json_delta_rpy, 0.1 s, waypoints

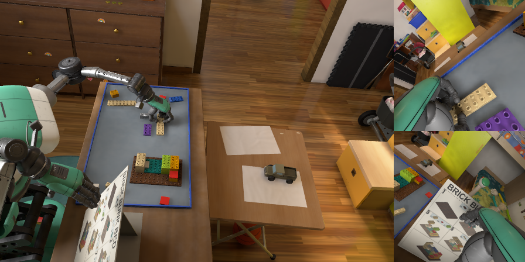R 423 -206 1032, 0 0 -100, 100 0 0, 96, tips 15 -12 123, 21 106 124, 4 106 125, -13 107 122, -28 104 102. L 638 338 792, 0 0 -100, -100 -2 0, 11, tips 18 -28 107, 18 -63 108, 6 -44 69, -10 -40 61, -21 -40 55. Base. Camera 648 -717 1821, 10 70 -71, 99 -3 11

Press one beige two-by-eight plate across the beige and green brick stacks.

{"right": {"position": {"x": 0.1, "y": 0.2, "z": 1.1}}, "left": {"position": {"x": -0.2, "y": 0.0, "z": 12.5}, "rotation": {"roll": -0.1, "pitch": 0.4, "yaw": -0.2}, "grip": 0.00, "thumb": {"thumb_x": 0.2, "thumb_y": -6.7, "thumb_z": -3.4}, "index": {"index_x": 1.4, "index_y": 9.0, "index_z": -4.9}, "middle": {"middle_x": 0.5, "middle_y": 0.0, "middle_z": -3.4}, "ring": {"ring_x": 0.0, "ring_y": -0.5, "ring_z": -3.4}, "little": {"little_x": 0.0, "little_y": 0.1, "little_z": -1.7}}, "base": {"forward": -0.4, "left": 0.2, "turn_left": 0.0}}
